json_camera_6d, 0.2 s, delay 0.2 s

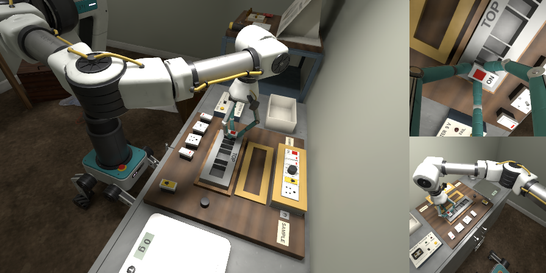R 99 -12 720, -8 72 69, -94 -29 19, 23, tips 0 -17 198, 16 8 199, -16 9 199. Camera 560, 6 -72 -69
{"arm": {"position": [0.099, -0.012, 0.720], "rotation": [-0.332, 0.630, -0.702, -0.940, -0.285, 0.189], "gripper": 0.023, "thumb": [0.000, -0.017, 0.198], "index": [0.016, 0.008, 0.199], "middle": [-0.016, 0.009, 0.199]}}

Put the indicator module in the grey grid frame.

{"arm": {"position": [0.098, -0.012, 0.720], "rotation": [-0.332, 0.630, -0.702, -0.940, -0.286, 0.188], "gripper": 0.027, "thumb": [0.000, -0.020, 0.199], "index": [0.017, 0.009, 0.199], "middle": [-0.017, 0.009, 0.199]}}
